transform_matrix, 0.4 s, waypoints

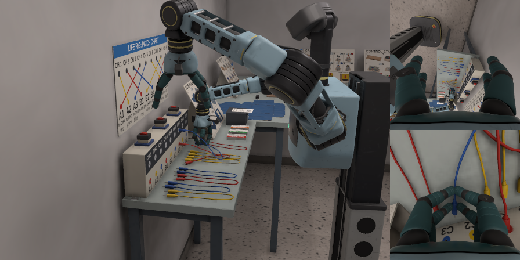R 457 -493 31, -2 1 -100, 44 90 0, 0, tips 19 -6 129, 19 5 128, -19 10 130, -19 -11 130. L 439 272 404, 2 -20 -98, 100 8 0, 112, tips 19 66 131, 19 -66 131, -19 -66 131, -19 66 131. Base. Camera 289 1290 638, 11 -95 -29, -99 -11 -1
right matrix: -0.897 0.442 -0.020 0.457 0.442 0.897 0.014 -0.493 0.025 0.004 -1.000 0.031; gripper: 0.000; thumb: 0.019 -0.006 0.129; index: 0.019 0.005 0.128; middle: -0.019 0.010 0.130; ring: -0.019 -0.011 0.130
left matrix: -0.073 0.997 0.016 0.439 0.976 0.075 -0.203 0.272 -0.204 0.000 -0.979 0.404; gripper: 0.112; thumb: 0.019 0.066 0.131; index: 0.019 -0.066 0.131; middle: -0.019 -0.066 0.131; ring: -0.019 0.066 0.131
base: 0.000 0.000 0.000

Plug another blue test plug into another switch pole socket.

right matrix: -0.983 0.181 -0.007 0.464 0.181 0.983 0.009 -0.538 0.008 0.008 -1.000 0.057; thumb: 0.019 0.010 0.120; index: 0.019 -0.018 0.114; middle: -0.019 -0.018 0.113; ring: -0.019 0.017 0.113
left matrix: -0.074 0.997 0.016 0.439 0.976 0.075 -0.204 0.272 -0.204 0.001 -0.979 0.404
